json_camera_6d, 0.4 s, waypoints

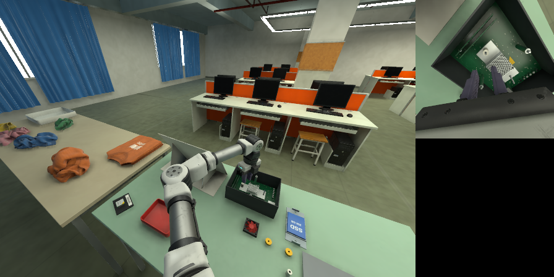R 203 213 725, 0 86 50, 86 -26 44, 26. Base. Camera 670, 0 -86 -51
{"arm": {"position": [0.203, 0.213, 0.725], "rotation": [-0.516, -0.429, 0.741, 0.857, -0.262, 0.444], "gripper": 0.026}, "base": [0.000, 0.000, 0.000]}

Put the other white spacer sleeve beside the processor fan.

{"arm": {"position": [0.197, 0.223, 0.761], "rotation": [-0.517, -0.438, 0.736, 0.856, -0.265, 0.443], "gripper": 0.026}, "base": [0.000, 0.000, 0.000]}
